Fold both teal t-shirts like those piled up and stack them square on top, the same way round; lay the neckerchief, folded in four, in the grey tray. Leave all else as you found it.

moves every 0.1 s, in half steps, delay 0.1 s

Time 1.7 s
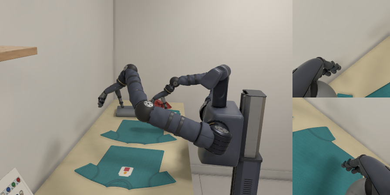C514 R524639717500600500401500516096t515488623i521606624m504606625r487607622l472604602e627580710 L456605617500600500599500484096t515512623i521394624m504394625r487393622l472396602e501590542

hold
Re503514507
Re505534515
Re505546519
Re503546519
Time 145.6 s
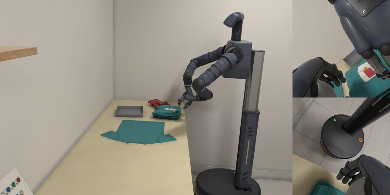C514 R583651816448585513582553480030t515524624i521569626m504569626r487569622l472571609e610578882 L575651784449585513582553479029t515475624i521432625m504431625r487430622l472429609e590592704

R498500498 L500500498 B500500546
L500500498500498500500 B500500553
R500500498 B500500560
L500500498 B500500566
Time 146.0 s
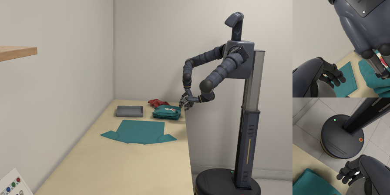C514 R579651802447585506584553491030t515524624i521569626m504569626r487569622l472571609e597578872 L576651769447585506584553491029t515475624i521432625m504431625r487430622l472429609e602592692

B500500570
B500500574
B500500578
B500500580
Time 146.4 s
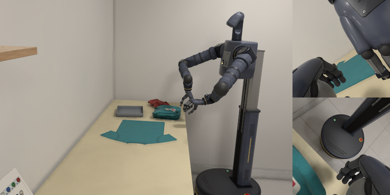C514 R578651780447585495584553509030t515524624i521569626m504569626r487569622l472571609e580578852 L581651747447585495584553509029t515475624i521432625m504431625r487430622l472429609e623592678

B500500581
B500500582
B500500582
B500500581
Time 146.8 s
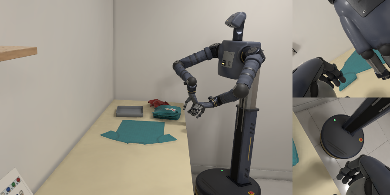C514 R581651755450585482579553529030t515524624i521569626m504569626r487569622l472571609e567578826 L593651724450585482579553530029t515475624i521432625m504431625r487430622l472429609e650592667

B500500578
B500500574
B500500569
B500500565
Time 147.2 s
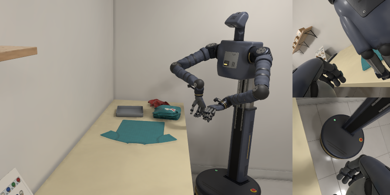C514 R591651733455585471570553547030t515525624i521569626m504569626r487569622l472571609e560578798 L609651705456585471570553547029t515475624i521432625m504431625r487430622l472429609e678592663

B500500559
B500500552
B500500544
B500500537
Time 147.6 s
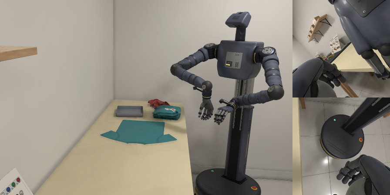C514 R601651717461585463561553559030t515524624i521569626m504569626r487569622l472571609e559578776 L625651694462585463560553559029t515475624i521432625m504431625r487430622l472429609e700592665

B500500529
L498498502 B500500521
R498500502 B500500512
L498500502 B502500504
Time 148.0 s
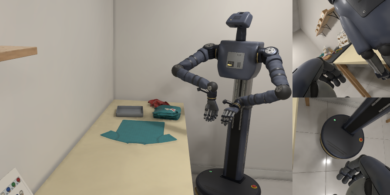C514 R608651710465585460555553564030t515524624i521569626m504569626r487569622l472571609e560578765 L633651689465585460555553565029t515475624i521432625m504431625r487430622l472429609e711592667

B508500500
R498500500500500498500 B517500499
B528500500
R497502495 B538500500
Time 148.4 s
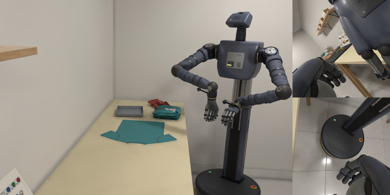C514 R606650708466585459554553565030t515525624i521569626m504569626r487569622l472571609e558578761 L632650687465584459554554565029t515475624i521432625m504431625r487430622l472429609e710592665

B547500501
B554500501
B560500501
B564500501
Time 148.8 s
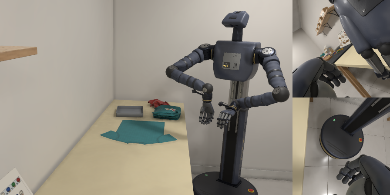C514 R594651692466585459555553565030t515525624i521569626m504569626r487569622l472571609e546578746 L620651670466585459554553565029t515475624i521432625m504431625r487430622l472429609e698592649

B566500502
B567500502
L500500500500502500500 B567500502
B564500501
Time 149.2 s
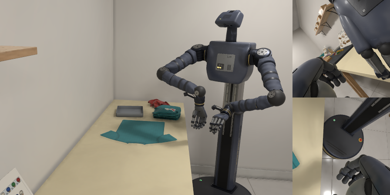C514 R577651669466585459554553565030t515525624i521569626m504569626r487569622l472571609e529578722 L603651647466585459554553565029t515475624i521432625m504431625r487430622l472429609e681592627

B560500501
B554500501
L502498502 B547500501
B539500501
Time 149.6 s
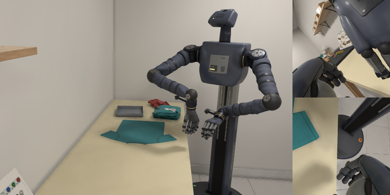C514 R562651647467585459554553565030t515525624i521569626m504569626r487569622l472571609e513578701 L587651626466585460554553565029t515475624i521432625m504431625r487430622l472429609e666592605

B529500501
B519500501
B509500500
R503498505 B502500496
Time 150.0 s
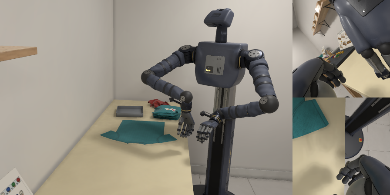C514 R554651635467585459554552566030t515525624i521569626m504569626r487569622l472571609e505578689 L579651614466585460554553565029t515475624i521432625m504431625r487430622l472429609e658592595

B499500488
B499500478
B500500468
B500500459
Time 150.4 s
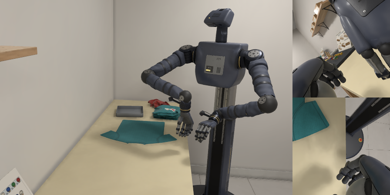C514 R552651638465585460556553564030t515525624i521569626m504569626r487569622l472571609e504578693 L577651616464585460556553564029t515475624i521432625m504431625r487430622l472429609e654592593

R496500501500502500500 B500500450
L498500502 B500500443
L499498504 B500500437
B500500432
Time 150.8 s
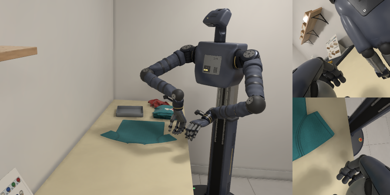C514 R542651649459585466565553555030t515525624i521569626m504569626r487569622l472571609e503578711 L563651624459585466565553555029t515475624i521432625m504431625r487430622l472429609e637592590

B500500427
B500500423
B500500420
L500500502 B500500419
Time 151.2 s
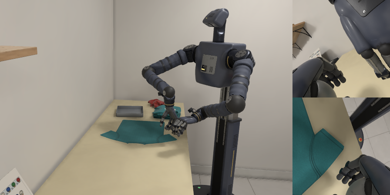C514 R531651669453585476575553539030t515525624i521569626m504569626r487569622l472571609e506578737 L546651639453585476575553539029t515475624i521432625m504431625r487430622l472429609e611592591

B500500420
B500500421
B500500423
B500500427
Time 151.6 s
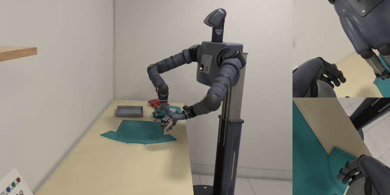C514 R524651693449585488583553520030t515525624i521569626m504569626r487569622l472571609e517578765 L531651661448585488582553520029t515475624i521432625m504431625r487430622l472429609e582592598

B500500432
B500500438
B500500445
B500500453
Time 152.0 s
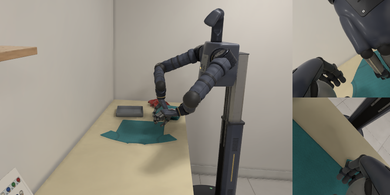C514 R522651715447585499585553502030t515525624i521569626m504569626r487569622l472571609e531578786 L523651682447585499585553502029t515475624i521432625m504431625r487430622l472429609e560592609

L500500498 B500500461
R500500498 B500500470
L501500496 B500500479
B500500489
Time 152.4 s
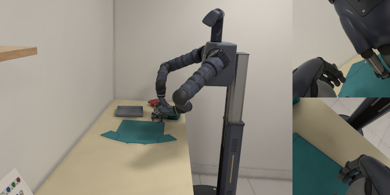C514 R524651727447585505584553491030t515525624i521569626m504569626r487569622l472571609e541578797 L521651694447585505584553492029t515475624i521432625m504431625r487430622l472429609e548592618

R501500496
hold
hold
hold
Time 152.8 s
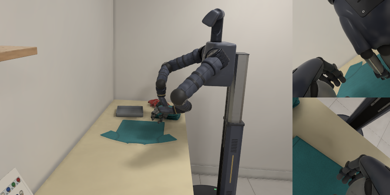C514 R524651729447585506584553490030t515525624i521569626m504569626r487569622l472571609e542578799 L520651696447585506584553490029t515475624i521432625m504431625r487430622l472429609e546592619

hold
R496500510492512497500t500499500i500501500m500501500r500502500l500502500 L502500498500500498500t500502500i500498500m500499500r500499500l500498500
R495498517485526493500 L505500495
R494498521481532491500l500501500 L505498493499500496500m500499500r500499500
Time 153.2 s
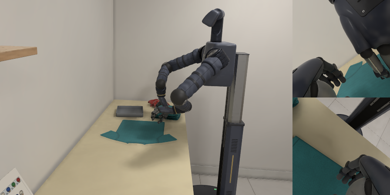C514 R524651729448585506584552486030t515524624i521570626m504569626r487570622l472572609e543578800 L521651696448585506584553490029t515475624i521431625m504431625r487430622l472429609e547592619

R495500519481532491500 L505498493499500496500
R495500519481530491500 L506498491499500496500
R495500519481530491500 L508500491499500496500
R497500518483530491500 L508500491499500494500
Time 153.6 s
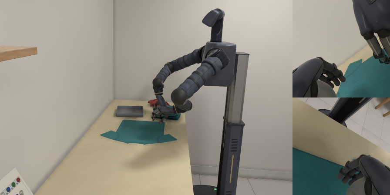C514 R523651734456590505581542459031t515524624i521570626m504570626r487571622l472573609e549580809 L522651694450587506586550490032t515477624i521430625m504430625r487429622l472427609e547591617

R497500518483530491500 L508500489499500494500
R497500518481530491500 L508500489501500494500
R497500520481530491500 L508500491501500494500
R497500520481532491500 L508500491499500494500
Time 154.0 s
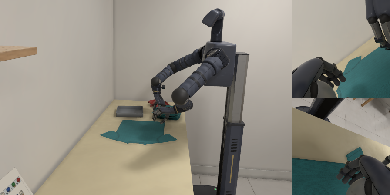C514 R523651737464593502572530437031t515524624i521570626m504570626r487571622l472573609e556581816 L524651692454589506588546490032t515477624i521430625m504430625r487429622l472427609e548590614

R497500518483532491500 L510500490499500494500
R499500518483530491500 L510498490499500494500
R499500516481530491500 L510500492499500494500
R499500516481530493500 L510500492499498492500
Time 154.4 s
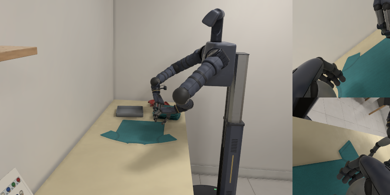C514 R522651741471596498556515419031t515524624i521570626m504570626r487571622l472573609e563582823 L526651690458591505590542490032t515477624i521430625m504430625r487429622l472427609e549588612

R499502518483530493500 L512500492497498491500e497492493
R499500518483530491500 L512500492497500493500e497490493
R499500516481530491500 L512500492499500492500e501492492
R500502514481532491500 L512500492499500492500
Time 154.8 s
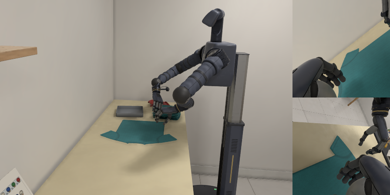C514 R522651745475597491536500407031t515524624i521570626m504570626r487571622l472573609e571582828 L528651688464593504592537490032t515477624i521430625m504430625r487429622l472427609e549587610

R501502516483532491500 L512500492499500492500
R501500516483530491500 L512500492499500492500
R502502514481530491500 L511500494499500492500
R502502514481530491500 L511500494499500494500
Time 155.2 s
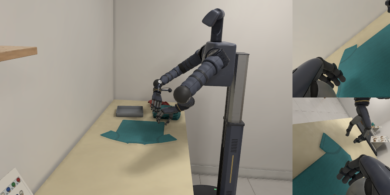C514 R522651748479596483513486402031t515524624i521570626m504570626r487571622l472573609e578582832 L531651686470595503595531490032t515477624i521430625m504430625r487429622l472427609e550586608

R502502514481530493500 L511502494499500492500
R502502514481530493500 L513502494499500492500
R503502515483530491500 L513500496499500492500
R502502513483530491500 L513502496497500491500
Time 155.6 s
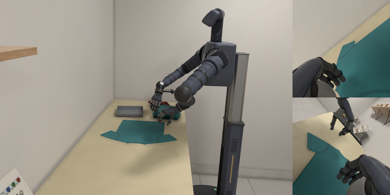C514 R523652751481595474489471405031t515524624i521570626m504570626r487571622l472573609e586583835 L534652685475597503596525490032t515477624i521430625m504430625r487429622l472427609e550585606

R502502513483532491500 L511502496497500491500
R502502514481532491500 L511500498499500492500
R504502513483530491500 L513500498499500492500
R504504511492532490500 L513504498499500494500e496498501
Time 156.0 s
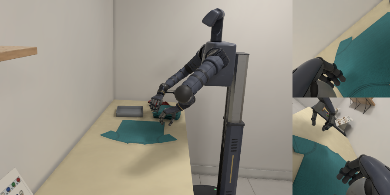C514 R523652753480592466465461415031t515524624i521570626m504570626r487571622l472573609e593584837 L537652684481598502598519489032t515477624i521430625m504430625r487429622l472427609e551584606

R503504507500532490500 L513506498499500494500e495498503
R502502502504526490500 L510506500
R502500502503520492500 L508506499501500496500
R502500502501520494500e438438505 L506508499501500496500
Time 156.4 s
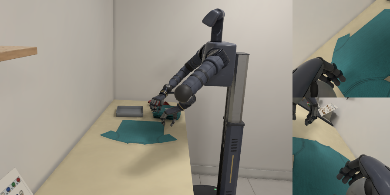C514 R524653755480593468444462426031t515524624i521570626m504570626r487571622l472573609e592578840 L539653684486599501598514489032t515477624i521430625m504430625r487429622l472427609e550584606

R505504507503522492500 L506508499499500496500
R508510510506528489500 L510510500499500496500
R508512512508532489500e455468490 L512514502499500494500
R510516510508534487500 L512516502499500494500
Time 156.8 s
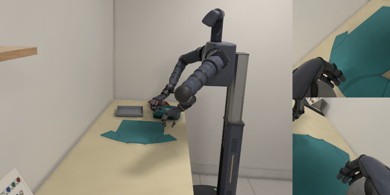C514 R524653757480594474430467437032t515524624i521570626m504570626r487571622l472573609e580566840 L541655683489599501599511489032t515477624i521430625m504430625r487429622l472427609e551585606

R511516508508534487500 L510516502501500494500
R511516504508534487500e486512489 L512518502501500494500
R511516504506534487500 L512518502499500496500
R513516504506534487500 L510516502499500496500
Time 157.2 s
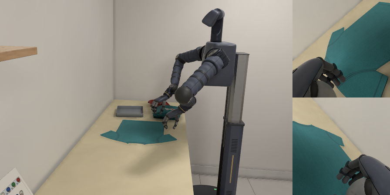C514 R526657759483597484413478456032t515524624i521570626m504570626r487571622l472573609e574565838 L544659684493600501599507489032t515477624i521430625m504430625r487429622l472427609e551586607

R511516506506534489500 L510516502499500496500
R511518504506534489500 L510516502499500496500
R511518504508534487500 L508516501501500496500
R514520502508534487500 L508514503501500496500
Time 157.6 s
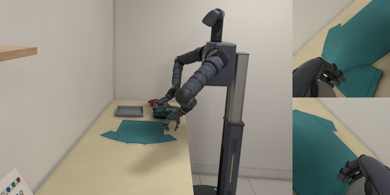C514 R529661760489599492403488479032t515524624i521570626m504570626r487571622l472573609e571569835 L546662684497600500599503489032t515477624i521430625m504430625r487429622l472427609e552588608

R514518502506534489500e478522476 L508512503
R513520504506534489500 L508512503499500496500
R510516504506526491500 L506510501
R506508501503512494500 L502504500
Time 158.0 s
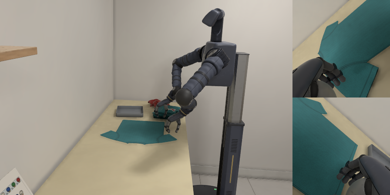C514 R533665761497600499400497505032t515524624i521570626m504570626r487571622l472573609e567575829 L548665685499600500599501489032t515477624i521430625m504430625r487429622l472427609e552590609

hold
R500498500500500500500
hold
R500502500 L500502500e493498503
R500510500 L500510500
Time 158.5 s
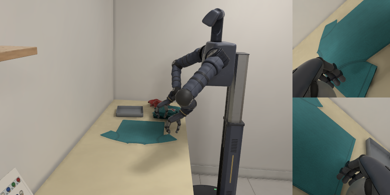C514 R534666762500600500401500511032t515524624i521570626m504570626r487571622l472573609e566576828 L548666685500600500599500489032t515477624i521430625m504430625r487429622l472427609e552590609

R500518500 L500516500
R500522500 L500520500
R502524502 L500524500
R502526502 L502526502
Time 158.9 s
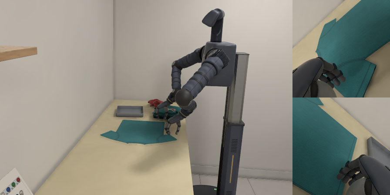C514 R533669762500600500401500510032t515524624i521570626m504570626r487571622l472573609e566578827 L548669685500600499599500489032t515477624i521430625m504430625r487429622l472427609e552591610

R502526502e494510489 L500526502
R502524502 L500526500
R500522502 L500524500
R502520500 L500520500e499504508
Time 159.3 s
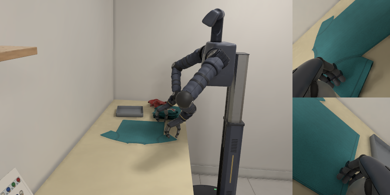C514 R534675762500600500401500510032t515524624i521570626m504570626r487571622l472573609e565580826 L548675685500600500599500489032t515477624i521430625m504430625r487429622l472427609e553593611

R500514500 L500512500
L500506500
Rm500501500
hold
